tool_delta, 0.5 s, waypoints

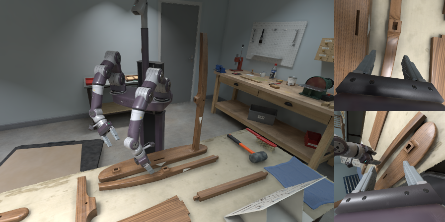R -321 653 894, 58 64 -51, -70 71 10, 70. L -83 763 793, 41 90 16, 34 1 -94, 68. Base. Camera 1588, 1 43 90, 100 -3 0

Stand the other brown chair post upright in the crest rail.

R500500500 L498508582500499499500 B500500500
